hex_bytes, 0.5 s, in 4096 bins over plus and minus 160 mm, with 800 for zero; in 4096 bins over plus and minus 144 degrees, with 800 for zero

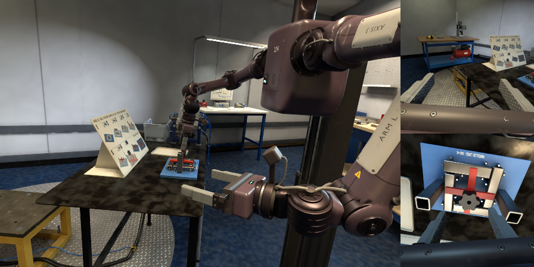R -70 329 1105, -17 98 4, 19 7 -98, 70. L 22 214 448, -84 7 54, 54 4 84, 110. Base. Camera 462, 2 23 97, 100 -7 0

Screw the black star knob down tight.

7B97E07668877875875D6800800800800800800000800800800
